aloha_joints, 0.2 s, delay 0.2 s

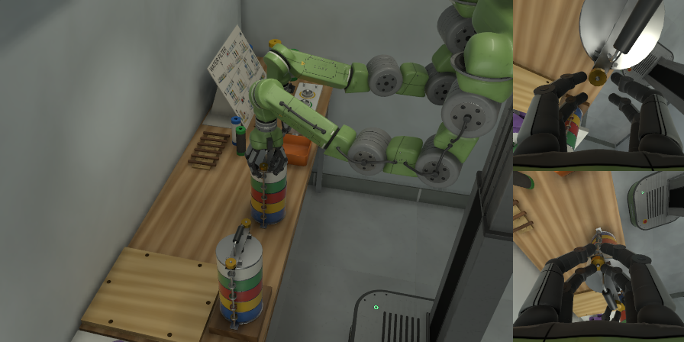R joints -13 8 78 20 133 132 -18, 564 -84 272, 2 2 -100, -95 31 -1, 6, tips 18 -11 147, 18 11 147, -18 10 147, -18 -11 147. L joints -13 11 57 46 119 149 160, 560 84 260, 0 0 -100, -89 -46 0, 34, tips 18 25 147, 18 -25 147, -18 -25 147, -18 25 147. Torso joints 843. Base. Camera 293 1244 1224, 19 -75 -63, -97 -24 -1
[-0.230, 0.191, 0.989, 0.795, 2.081, 2.598, 2.784, 0.27, 0.018, 0.025, 0.147, 0.018, -0.025, 0.147, -0.018, -0.025, 0.147, -0.018, 0.025, 0.147, -0.222, 0.133, 1.362, 0.347, 2.313, 2.305, -0.307, 0.04, 0.018, -0.011, 0.147, 0.018, 0.011, 0.147, -0.018, 0.010, 0.147, -0.018, -0.011, 0.147, 0.843, 0.000, 0.000, 0.000]

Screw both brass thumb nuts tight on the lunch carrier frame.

[-0.226, 0.211, 0.968, 0.794, 2.087, 2.590, 2.801, 0.27, 0.018, 0.025, 0.147, 0.018, -0.025, 0.147, -0.018, -0.025, 0.147, -0.018, 0.025, 0.147, -0.229, 0.148, 1.310, 0.343, 2.316, 2.276, -0.281, 0.04, 0.018, -0.011, 0.147, 0.018, 0.011, 0.147, -0.018, 0.011, 0.149, -0.018, -0.013, 0.149, 0.841, 0.000, 0.000, 0.000]
